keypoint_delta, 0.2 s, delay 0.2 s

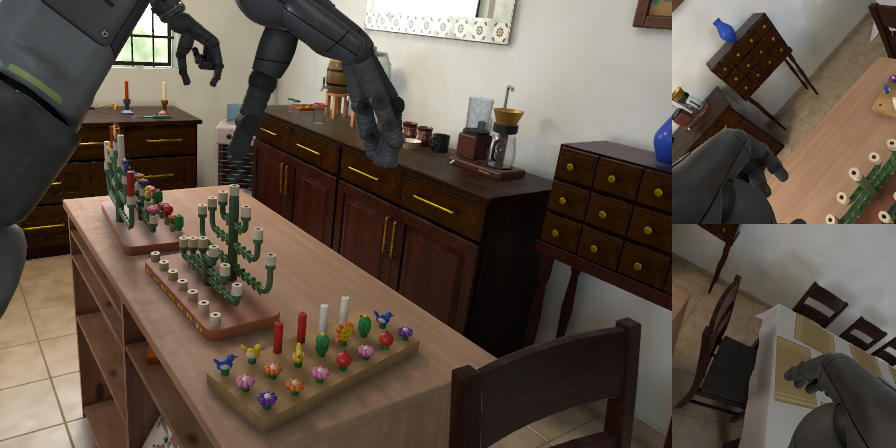R -12 104 478, -1 100 0, 96 1 27, 96, tips 15 -12 123, 21 106 124, 4 106 125, -13 107 122, -28 104 102. L -281 156 1296, -1 100 0, -95 -1 -31, 25, tips 15 -19 124, 16 -74 125, 6 -44 74, -10 -40 66, -22 -39 60. Base. Camera 637, 3 34 94, 100 -8 0

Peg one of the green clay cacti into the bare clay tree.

R499500498500500501500500501 L499499498504500502496500499t500500500i500500500m500499500r500500500l500501500 B538439451
